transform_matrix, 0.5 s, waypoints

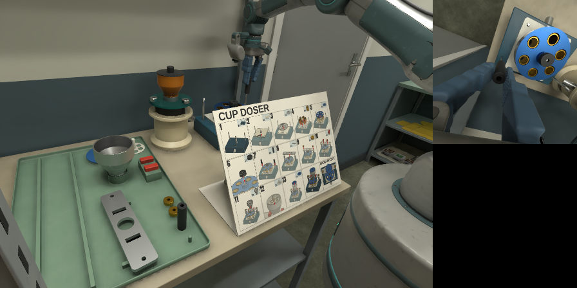R 767 -113 205, 0 0 -100, -9 100 0, 20. Base. Camera -3 557 483, 70 -50 -50, -54 -84 8
matrix: -0.996 -0.087 -0.001 0.767 -0.087 0.996 0.002 -0.113 0.001 0.002 -1.000 0.205; gripper: 0.020
base: 0.000 0.000 0.000

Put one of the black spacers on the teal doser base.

matrix: -0.996 -0.087 -0.001 0.767 -0.087 0.996 0.002 -0.113 0.000 0.002 -1.000 0.174; gripper: 0.000
